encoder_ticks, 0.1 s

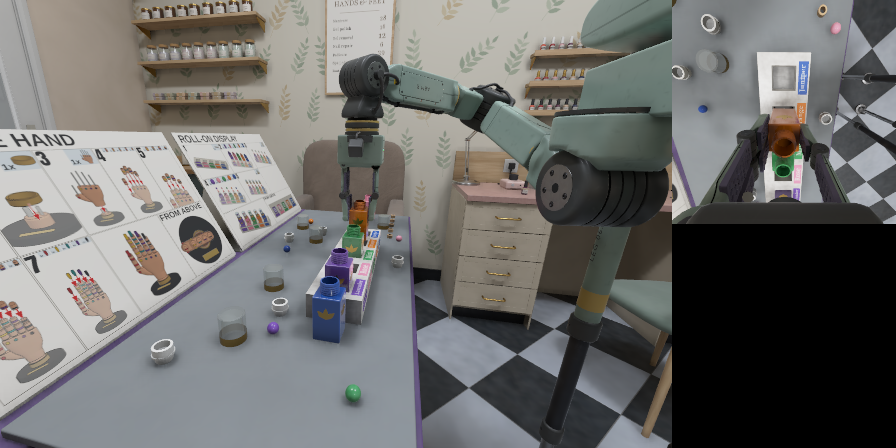R joints 80 110 -72 124 -63 94 -43, 580 -82 118, 0 0 -100, -100 -1 0, 35. Torso joints 557. Base. Camera 497 505 263, 21 -94 -28, -97 -22 1
2960,3297,1232,3455,1328,3112,1558,35,557,0,0,2048

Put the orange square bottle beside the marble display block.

2958,3291,1219,3462,1316,3104,1562,1,557,0,0,2048
